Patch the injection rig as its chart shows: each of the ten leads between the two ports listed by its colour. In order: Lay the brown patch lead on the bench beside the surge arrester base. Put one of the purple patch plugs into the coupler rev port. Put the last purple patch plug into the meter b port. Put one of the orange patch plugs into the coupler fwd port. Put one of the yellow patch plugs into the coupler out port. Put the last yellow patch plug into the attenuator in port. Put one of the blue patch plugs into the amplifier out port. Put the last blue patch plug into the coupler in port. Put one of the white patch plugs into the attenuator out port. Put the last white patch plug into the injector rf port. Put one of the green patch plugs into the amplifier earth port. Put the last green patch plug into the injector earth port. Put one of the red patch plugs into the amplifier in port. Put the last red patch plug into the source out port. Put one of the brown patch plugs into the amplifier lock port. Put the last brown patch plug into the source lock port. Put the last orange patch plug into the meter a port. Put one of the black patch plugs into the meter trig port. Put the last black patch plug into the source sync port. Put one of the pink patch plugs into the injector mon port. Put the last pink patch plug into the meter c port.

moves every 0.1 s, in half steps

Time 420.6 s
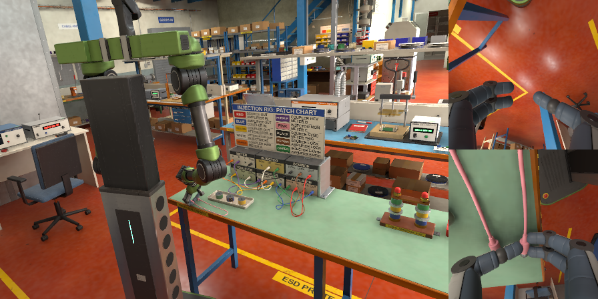C519 R436705637480596519431500427004t500491625i512512629m488512631e475618545 L357672686498596527400500492027t500523629i512479631m488479631e349621590

hold
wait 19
R499492498
R500480500
R502458499500502500500t500516489i500485491m500482489
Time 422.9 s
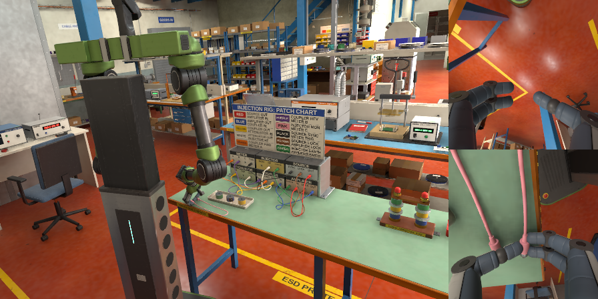C519 R435704637480596519431500427004t500491625i512512630m488512631e475618545 L357672686498596527400500492027t500523629i512479631m488479631e349621590

R507438502500504500500t500513492i500487493m500485491
R522416509500514500500t500512493i500489494m500486492
R542402516500524500500t500514491i500487492m500484490
R567392526499538503500t500516489i500485491m500483489
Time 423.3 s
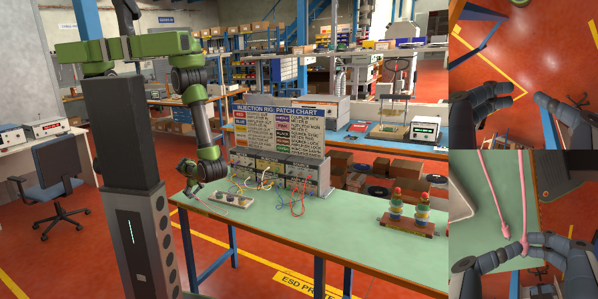C519 R438693638481596520427500432004t500491626i512512630m488512631e475617541 L357672686498596527400500492027t500523629i512479631m488479631e349621590

R587394534499548503500t500517487i500483490m500481488
R604400540497556503500
R614408543499562503500
R623418544499564503500
